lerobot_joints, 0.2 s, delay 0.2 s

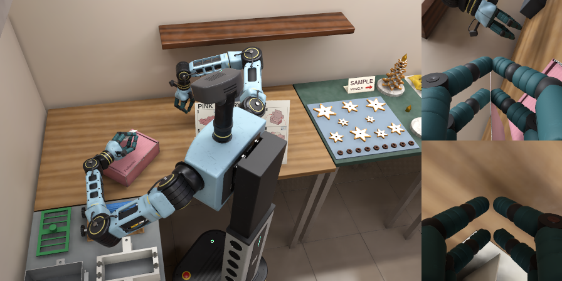R joints 116 64 -123 109 -83 77 -44, 450 -298 116, 0 0 -100, -9 -100 0, 3, tips 19 -10 131, 19 9 131, -19 9 131, -19 -9 131. L joints 45 48 -60 94 -25 51 115, 476 32 185, 1 -100 0, -50 0 -86, 0, tips 18 7 130, 19 -6 130, -19 -8 131, -19 5 131. Torso joints 714. Base. Camera -394 762 1351, 37 -57 -73, -82 -57 3
{"right_j1.pos": 115.8, "right_j2.pos": 63.8, "right_j3.pos": -123.2, "right_j4.pos": 108.9, "right_j5.pos": -82.5, "right_j6.pos": 77.5, "right_j7.pos": -43.9, "right_grip.pos": 2, "right_thumb_x.pos": 18.9, "right_thumb_y.pos": -9.8, "right_thumb_z.pos": 130.8, "right_index_x.pos": 18.6, "right_index_y.pos": 9.2, "right_index_z.pos": 131.0, "right_middle_x.pos": -18.6, "right_middle_y.pos": 9.4, "right_middle_z.pos": 131.1, "right_ring_x.pos": -18.6, "right_ring_y.pos": -8.9, "right_ring_z.pos": 130.9, "left_j1.pos": 45.2, "left_j2.pos": 48.2, "left_j3.pos": -60.1, "left_j4.pos": 94.2, "left_j5.pos": -25.4, "left_j6.pos": 50.6, "left_j7.pos": 115.2, "left_grip.pos": 0, "left_thumb_x.pos": 18.5, "left_thumb_y.pos": 7.2, "left_thumb_z.pos": 130.3, "left_index_x.pos": 18.6, "left_index_y.pos": -6.0, "left_index_z.pos": 130.2, "left_middle_x.pos": -18.6, "left_middle_y.pos": -7.8, "left_middle_z.pos": 130.5, "left_ring_x.pos": -18.6, "left_ring_y.pos": 5.4, "left_ring_z.pos": 130.8, "t1.pos": 713.6, "forward.pos": 0.0, "left.pos": 0.0, "turn_left.pos": 0.0}

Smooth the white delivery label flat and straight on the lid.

{"right_j1.pos": 113.3, "right_j2.pos": 54.1, "right_j3.pos": -120.4, "right_j4.pos": 102.9, "right_j5.pos": -80.9, "right_j6.pos": 75.2, "right_j7.pos": -43.6, "right_grip.pos": 2, "right_thumb_x.pos": 18.5, "right_thumb_y.pos": -10.0, "right_thumb_z.pos": 130.8, "right_index_x.pos": 18.6, "right_index_y.pos": 9.7, "right_index_z.pos": 130.8, "right_middle_x.pos": -18.6, "right_middle_y.pos": 9.1, "right_middle_z.pos": 131.3, "right_ring_x.pos": -18.6, "right_ring_y.pos": -9.2, "right_ring_z.pos": 131.0, "left_j1.pos": 44.6, "left_j2.pos": 48.1, "left_j3.pos": -60.1, "left_j4.pos": 94.2, "left_j5.pos": -25.4, "left_j6.pos": 50.0, "left_j7.pos": 114.7, "left_grip.pos": 0, "left_thumb_x.pos": 18.5, "left_thumb_y.pos": 5.8, "left_thumb_z.pos": 129.7, "left_index_x.pos": 18.6, "left_index_y.pos": -2.0, "left_index_z.pos": 129.1, "left_middle_x.pos": -18.6, "left_middle_y.pos": -3.5, "left_middle_z.pos": 129.3, "left_ring_x.pos": -18.6, "left_ring_y.pos": 2.1, "left_ring_z.pos": 129.4, "t1.pos": 713.6, "forward.pos": 0.0, "left.pos": 0.0, "turn_left.pos": 0.0}
